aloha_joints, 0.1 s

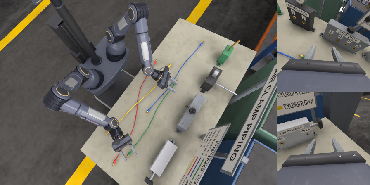R joints 20 32 7 104 32 -34 134, 629 -403 103, 82 -37 -43, -41 -91 2, 55. L joints -16 41 5 106 61 -45 138, 619 109 101, 84 16 -52, 31 -93 22, 55. Torso joints 473. Base. Camera 712 -270 1062, -27 21 -94, 81 58 -10
[-0.281, 0.711, 0.090, 1.844, 1.059, -0.790, 2.417, 0.50, 0.354, 0.559, 0.124, 1.812, 0.552, -0.602, 2.340, 0.50, 0.473, 0.000, 0.000, 0.000]

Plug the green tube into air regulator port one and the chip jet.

[-0.337, 0.751, 0.088, 1.772, 1.272, -0.910, 2.366, 0.47, 0.260, 0.598, 0.075, 1.799, 0.707, -0.746, 2.357, 0.47, 0.474, 0.000, 0.000, 0.000]
